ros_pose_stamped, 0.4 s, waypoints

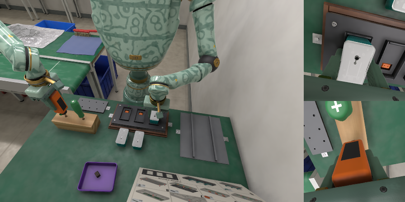R 377 -311 168, 1 -1 -100, 99 -11 1, 42. L 349 109 63, -1 -1 -100, -14 -99 1, 42. Base. Camera 736 70 636, -64 3 -76, -2 100 5
right_pose: {position: {x: 0.3775, y: -0.3113, z: 0.1677}, orientation: {x: 0.745, y: 0.667, z: 0.001, w: 0.008}}
right_gripper: {position: 0.0418}
left_pose: {position: {x: 0.3494, y: 0.1092, z: 0.0634}, orientation: {x: 0.998, y: -0.069, z: -0.004, w: 0.004}}
left_gripper: {position: 0.0419}
base: {forward: 0.0000, left: 0.0000, turn_left: 0.000}

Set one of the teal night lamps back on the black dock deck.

right_pose: {position: {x: 0.3779, y: -0.3114, z: 0.1673}, orientation: {x: 0.745, y: 0.667, z: 0.000, w: 0.004}}
right_gripper: {position: 0.0793}
left_pose: {position: {x: 0.3489, y: 0.1097, z: 0.0611}, orientation: {x: 0.998, y: -0.069, z: -0.004, w: 0.004}}
left_gripper: {position: 0.0632}
